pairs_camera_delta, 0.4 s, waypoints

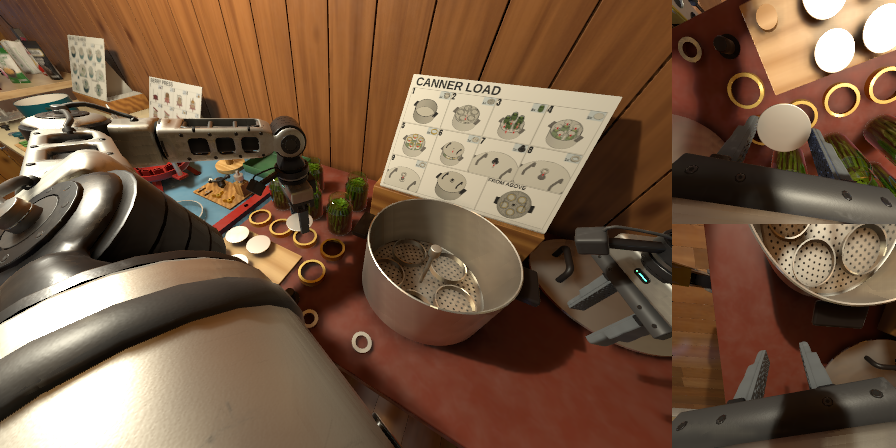R 364 137 320, 0 71 70, 20 -69 70, 40. L -92 -13 564, -1 71 70, -44 -63 64, 66. Base. Head 49 45. Camera 520, 0 -71 -70

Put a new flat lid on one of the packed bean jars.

R: position x=+0 y=+0 z=+0 | L: position x=+109 y=-119 z=+31 rotation rx=+0.5 ry=-15.6 rz=-15.5 grip=-5 | base forward=+0 left=+0 turn_left=+0.0
